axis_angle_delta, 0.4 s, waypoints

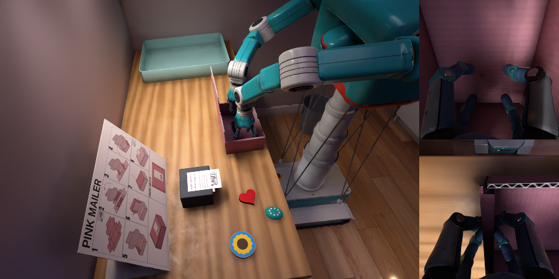R 443 -99 29, 0 -1 -100, 69 72 -1, 11, tips 0 -11 118, 13 0 118, 0 14 118, -12 0 119. L 441 65 29, 0 1 -100, -68 -73 0, 60, tips 0 37 123, 37 0 123, 0 -37 123, -37 0 123. Base. Camera 605 751 795, -2 -66 -75, -99 9 -6

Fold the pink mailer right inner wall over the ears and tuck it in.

right position: 1.2 0.7 0.0; rotation: -0.42 -0.64 0.64 0.6; gripper: 0.0; thumb: 0.0 2.0 -1.5; index: -2.7 0.0 -2.2; middle: 0.0 -2.8 -2.4; ring: 3.2 0.0 -2.9
left position: 1.1 0.7 -1.9; rotation: 0.05 0.05 1.00 0.4; gripper: 6.1; thumb: 0.0 0.1 0.1; index: 0.0 0.0 0.0; middle: 0.0 0.0 0.0; ring: 0.0 0.0 0.0
base: 0.0 0.0 0.0
